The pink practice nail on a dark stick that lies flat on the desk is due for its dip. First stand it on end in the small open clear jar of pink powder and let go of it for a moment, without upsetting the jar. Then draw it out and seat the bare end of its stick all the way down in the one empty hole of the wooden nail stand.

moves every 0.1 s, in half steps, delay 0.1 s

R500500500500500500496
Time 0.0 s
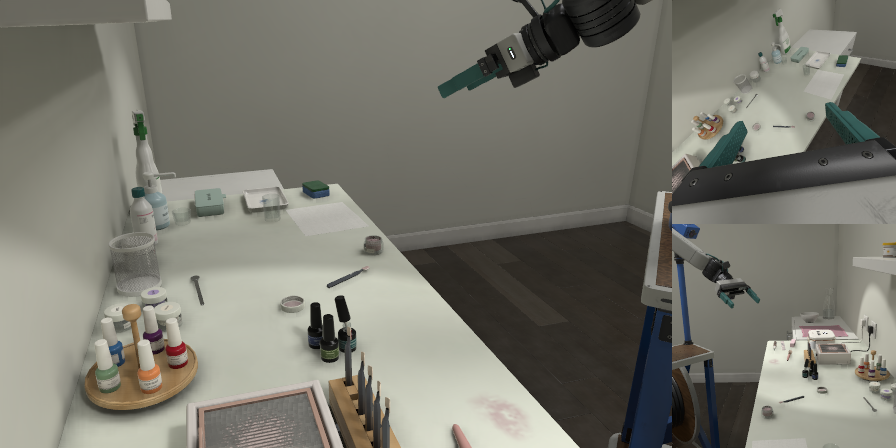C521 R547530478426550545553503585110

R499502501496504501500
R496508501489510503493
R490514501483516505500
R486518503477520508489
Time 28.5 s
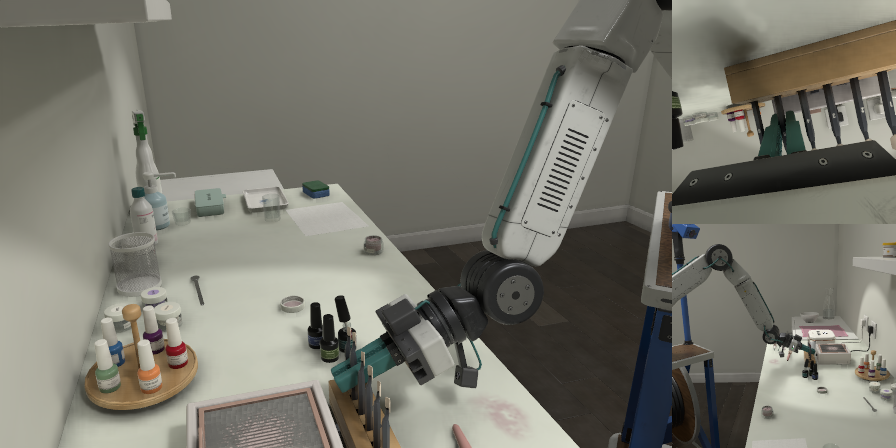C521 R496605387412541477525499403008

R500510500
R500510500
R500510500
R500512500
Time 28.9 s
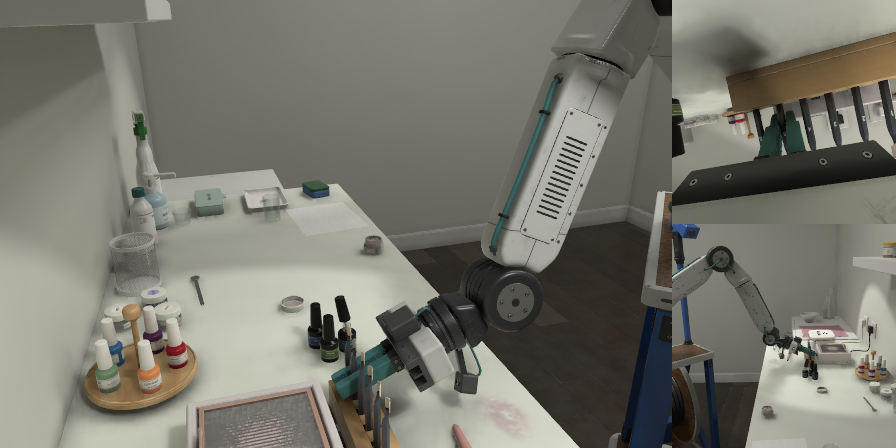C521 R496607387411540477525499403008

R500500500
hold
hold
hold
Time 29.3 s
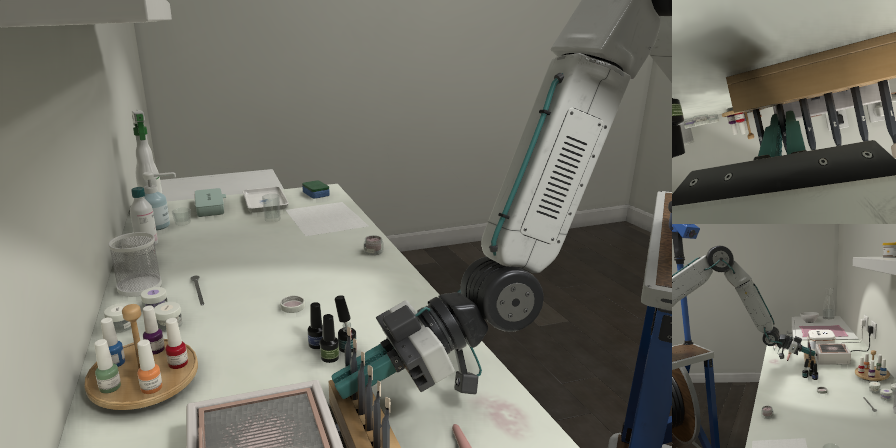C521 R496607387412541477525499403008

hold
hold
R500500500500500500510
R500500500500500500509
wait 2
R504498501
R514494503
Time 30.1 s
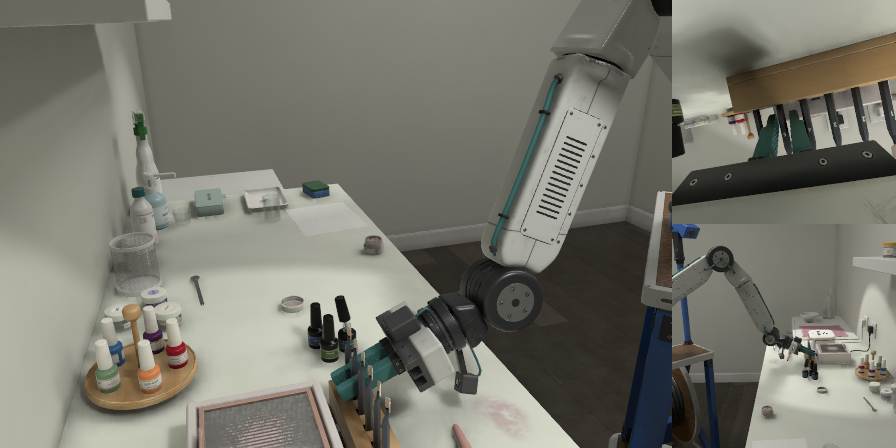C521 R496607387412541477525499403017

R525486506
R541478511
R554470515500500500540
R559462515500500500540
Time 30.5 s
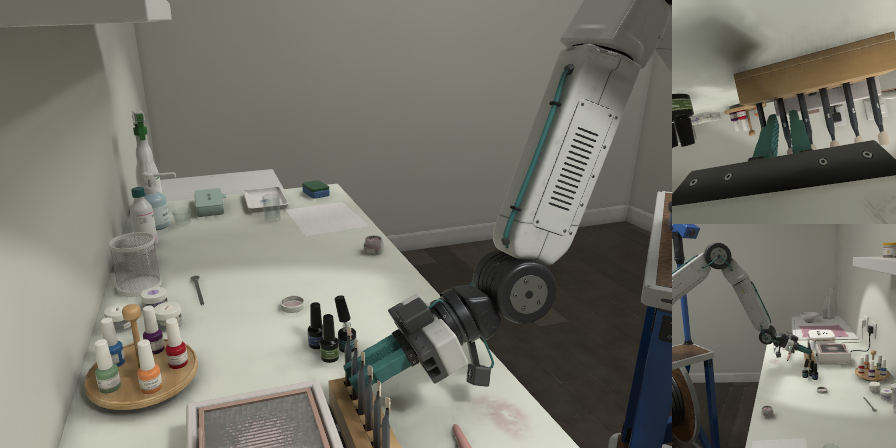C521 R503603389412541477525499403017

R559456515500500500540
R556456512500500500540
R551460512500500500532
R538470510
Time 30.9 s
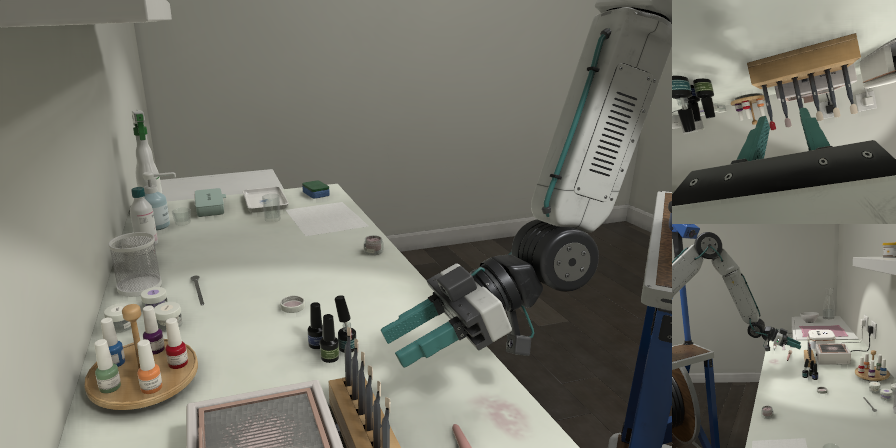C521 R516594392412541477525499403057

R524480507
R511490503
hold
hold
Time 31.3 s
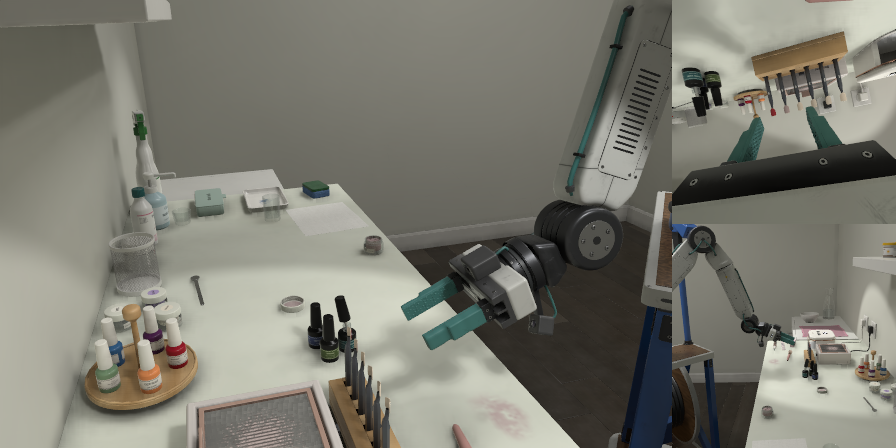C521 R521590394412541477525499403060

R500500500
hold
hold
hold
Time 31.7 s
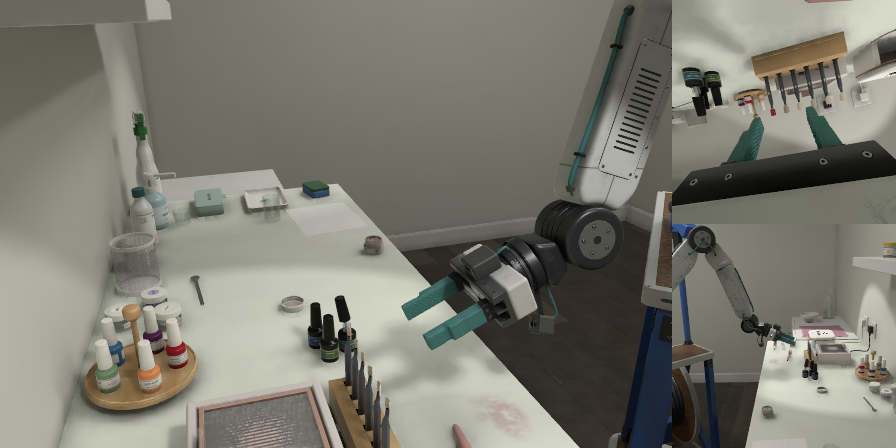C521 R521590394412541477525499403060

hold
hold
hold
hold
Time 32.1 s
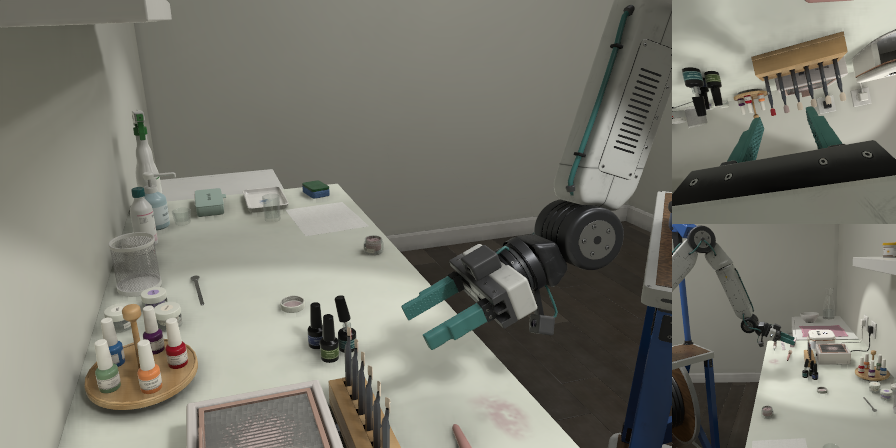C521 R521590394412541477525499403060

hold
hold
hold
hold
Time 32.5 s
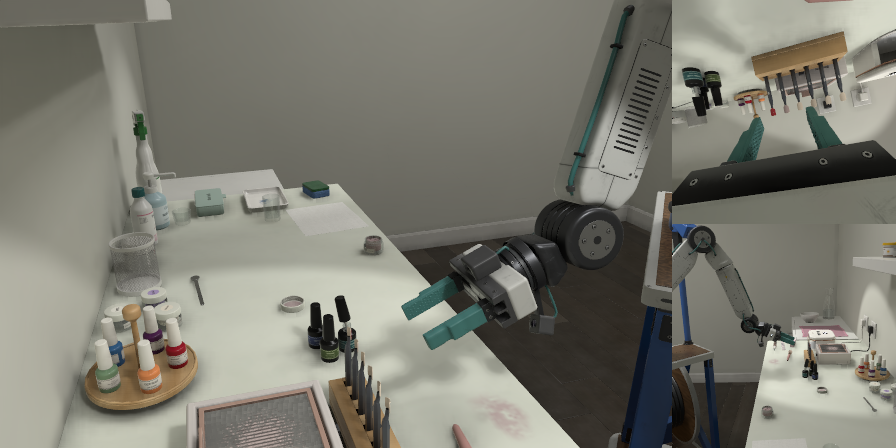C521 R521590394412541477525499403060

done
